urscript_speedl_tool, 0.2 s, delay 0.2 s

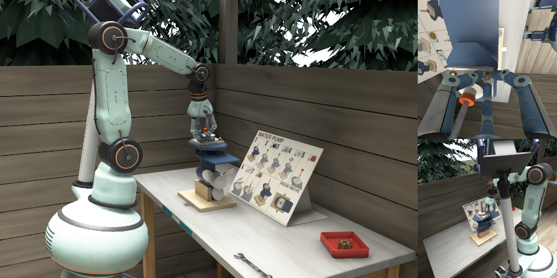R -26 311 1607, 7 98 19, -99 5 12, 20, tips 0 -18 147, 16 9 146, -16 9 147. Base. Camera 1313, 0 20 98, 100 0 0

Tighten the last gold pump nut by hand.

speedl(in_tool([0.002, 0.001, 0.004, -0.05, 0.01, -0.19]), a=5)
rq_move(219)
set_thumb([0.000, 0.000, 0.000])
set_index([0.000, 0.000, 0.000])
set_middle([0.000, 0.000, 0.000])
set_base([0.000, 0.000, 0.00])
